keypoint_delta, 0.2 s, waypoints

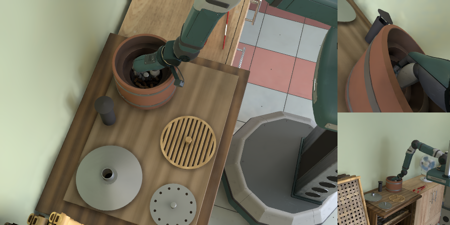R -73 1271 641, -5 100 7, -99 -5 11, 6, tips 16 34 124, 21 55 125, 5 55 126. Camera 1331, 0 93 38, 100 0 0

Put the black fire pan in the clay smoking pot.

R500500500496500501505500500t500500500
